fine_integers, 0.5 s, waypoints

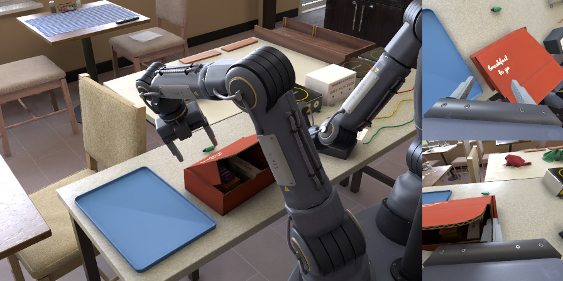R 419 -16 106, 83 7 -55, 7 -100 -3, 1. L 474 209 173, -7 -39 -92, -45 -81 38, 85. Base. Camera -290 736 776, 68 -51 -53, -62 -79 -3
41938,-1636,10633,-27144,-746,-14662,135,47359,20862,17271,26508,-6555,402,8496,0,0,0

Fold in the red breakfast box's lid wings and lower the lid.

41889,-1712,10401,-27296,-638,-14455,48,52615,11821,13171,24148,-8189,-121,8496,12,2,-1
